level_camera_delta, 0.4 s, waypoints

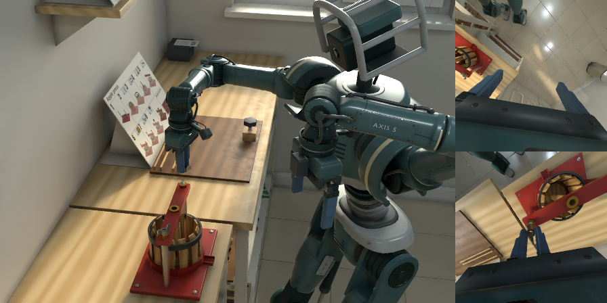R -114 905 1401, 0 100 0, -40 0 -92, 17. L 168 679 923, 0 100 0, 36 0 -93, 110. Base. Camera 1158, 1 52 85, 100 -1 0

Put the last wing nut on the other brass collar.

R499504500500500500483 L500500500 B500500500
